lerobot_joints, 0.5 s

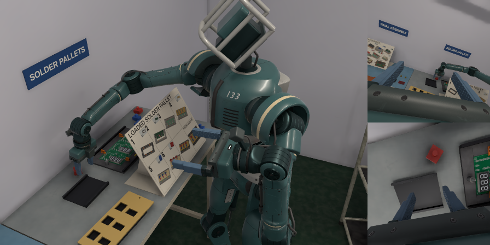R joints 75 42 -88 69 74 -78 -95, 569 -330 88, 8 -12 -99, -83 -56 0, 62. L joints 38 34 30 121 -83 91 -4, 409 276 512, 60 -80 -7, -79 -60 10, 110. Torso joints 497. Base. Camera 740 893 1041, -39 -74 -55, -87 48 -4
{"right_j1.pos": 74.5, "right_j2.pos": 42.4, "right_j3.pos": -87.8, "right_j4.pos": 69.4, "right_j5.pos": 74.0, "right_j6.pos": -77.5, "right_j7.pos": -94.9, "right_grip.pos": 57, "left_j1.pos": 38.1, "left_j2.pos": 34.0, "left_j3.pos": 29.7, "left_j4.pos": 121.4, "left_j5.pos": -83.3, "left_j6.pos": 90.7, "left_j7.pos": -4.3, "left_grip.pos": 100, "t1.pos": 497.1, "forward.pos": 0.0, "left.pos": 0.0, "turn_left.pos": 0.0}

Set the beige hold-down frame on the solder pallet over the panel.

{"right_j1.pos": 76.4, "right_j2.pos": 21.6, "right_j3.pos": -88.4, "right_j4.pos": 52.0, "right_j5.pos": 67.7, "right_j6.pos": -79.1, "right_j7.pos": -89.3, "right_grip.pos": 57, "left_j1.pos": 38.1, "left_j2.pos": 33.9, "left_j3.pos": 29.7, "left_j4.pos": 121.4, "left_j5.pos": -83.2, "left_j6.pos": 90.7, "left_j7.pos": -4.3, "left_grip.pos": 100, "t1.pos": 497.1, "forward.pos": -0.1, "left.pos": 0.0, "turn_left.pos": 0.0}
